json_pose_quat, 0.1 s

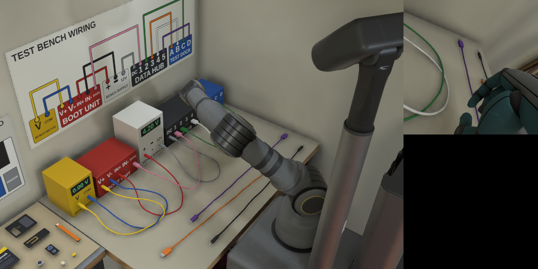R 419 -142 89, 4 -2 -100, -71 -71 -1, 4, tips 14 27 90, 15 51 92, 6 37 62. Base. Camera -225 847 995, 47 -64 -61, -80 -60 2
{"arm": {"position": [0.419, -0.142, 0.089], "rotation": [0.002, 0.923, -0.383, 0.020], "gripper": 0.004, "thumb": [0.014, 0.027, 0.090], "index": [0.015, 0.051, 0.092], "middle": [0.006, 0.037, 0.062]}, "base": [0.000, 0.000, 0.000]}

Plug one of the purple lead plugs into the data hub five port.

{"arm": {"position": [0.374, -0.218, 0.080], "rotation": [0.004, 0.863, -0.504, 0.026]}}
